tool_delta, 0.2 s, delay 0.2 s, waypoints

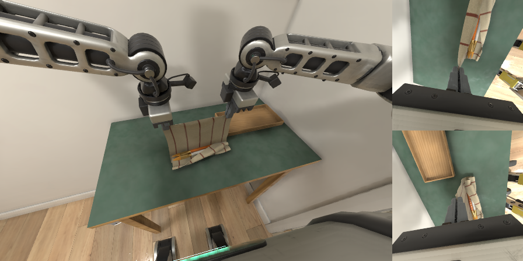R 112 292 339, -5 98 18, 26 18 -95, 2. L -96 291 284, -5 98 18, 26 18 -95, 2. Base. Head -12 48. Camera 473, 0 74 67, 100 0 0

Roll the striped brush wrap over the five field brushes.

R501509488507500500498 L501509488506500500498 B500500500 E501497
